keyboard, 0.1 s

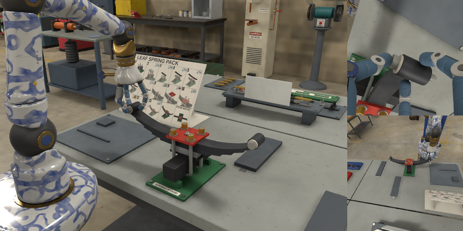R -150 381 1032, 4 100 5, 61 -7 79, 43, tips 0 -29 147, 26 15 147, -26 15 146. Base. Camera 1441, -1 38 93, 100 2 0

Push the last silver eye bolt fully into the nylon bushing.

> a2 r6 s2 x3
